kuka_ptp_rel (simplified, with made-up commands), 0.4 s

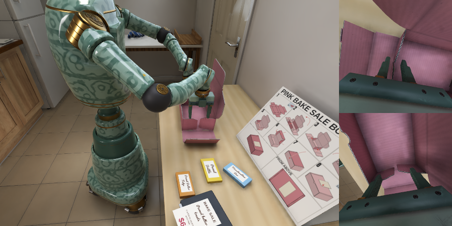R joints 56 35 -66 91 93 -108 -2, 478 -195 88, 1 1 -100, 100 -7 1, 77. L joints 74 14 -100 83 76 -80 98, 500 33 61, 29 -2 -96, -8 -100 -1, 30. Torso joints 374. Base. Camera 258 -898 603, 9 82 -57, 100 -9 1

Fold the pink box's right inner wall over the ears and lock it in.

R: GRIP(77.5)
L: PTP_REL {A1 -3.57, A2 -1.72, A3 -0.58, A4 -5.16, A5 -3.73, A6 3.97, A7 -2.53}
